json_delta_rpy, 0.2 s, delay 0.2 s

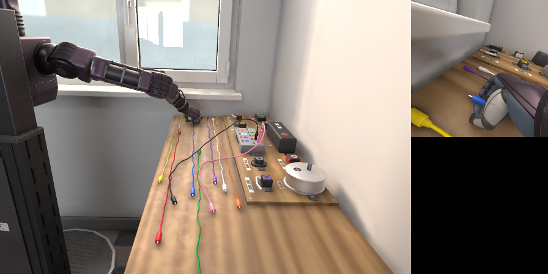R 500 -522 -2, 43 8 -90, 19 -98 1, 11, tips 14 23 90, 15 56 91, 5 37 62, -8 34 55, -18 33 50. Base. Camera -790 -745 420, 93 11 -36, 14 -99 3

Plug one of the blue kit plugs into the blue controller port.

{"arm": {"position": {"x": -0.7, "y": 0.0, "z": 1.2}, "grip": 0.04, "index": {"index_x": 0.1, "index_y": -3.2, "index_z": 0.2}}}
